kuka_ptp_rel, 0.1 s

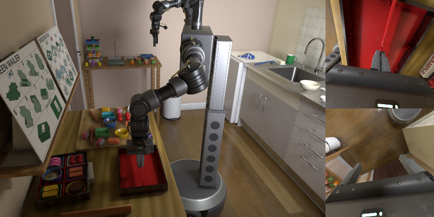R joints -9 127 12 122 -69 30 135, 365 -483 348, 0 0 -100, 0 100 0, 110. L joints 88 96 -113 85 -64 5 7, 263 706 59, 1 -4 -100, 96 29 0, 3. Torso joints 819. Base. Camera 79 1567 753, 9 -90 -43, -99 -11 2

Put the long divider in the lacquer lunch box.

R: PTP_REL {A1 -0.07, A2 0.04, A3 0.05, A4 -0.01, A5 0.03, A6 0.01, A7 0.04}
L: PTP_REL {A1 -0.37, A2 -0.48, A3 -0.40, A4 0.54, A5 0.44, A6 -1.29, A7 0.93}
L: GRIP(0.3)
